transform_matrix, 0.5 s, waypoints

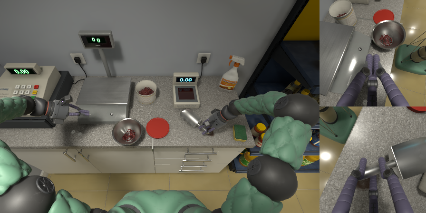R 506 -257 919, -3 48 -87, 50 77 41, 29. L 503 358 1099, 26 -72 -64, -81 -53 26, 2. Camera 49 0 1782, 59 0 -81, -1 -100 0
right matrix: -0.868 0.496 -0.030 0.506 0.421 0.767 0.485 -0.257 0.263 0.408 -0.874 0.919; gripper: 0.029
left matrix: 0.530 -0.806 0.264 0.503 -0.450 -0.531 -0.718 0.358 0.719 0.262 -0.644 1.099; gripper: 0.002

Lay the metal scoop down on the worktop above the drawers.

right matrix: -0.869 0.494 -0.027 0.506 0.421 0.766 0.486 -0.238 0.261 0.411 -0.874 0.895; gripper: 0.000
left matrix: 0.530 -0.806 0.263 0.504 -0.450 -0.530 -0.719 0.359 0.719 0.262 -0.644 1.099; gripper: 0.000
